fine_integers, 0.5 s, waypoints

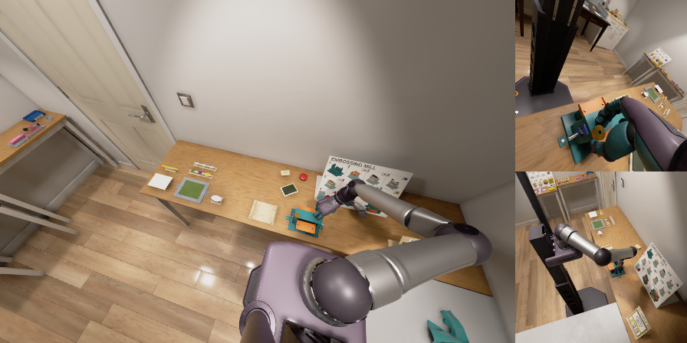R 407 -61 934, 1 -1 -100, -60 80 -1, 29, tips 15 25 125, 24 69 126, 6 68 125, -10 40 66, -22 39 59. Base. Camera 11 172 1821, 53 16 -83, 28 -96 0
40696,-6119,93362,-9851,29777,-166,2915,1482,2467,12463,2379,6934,12592,649,6831,12549,-1009,4039,6566,-2164,3938,5939,0,0,0

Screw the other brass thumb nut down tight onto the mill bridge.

40955,-6002,93502,-17407,26185,-87,440,1737,5493,11424,2225,5234,12053,552,5379,11985,-1006,4037,6241,-2109,3937,5595,10,39,2
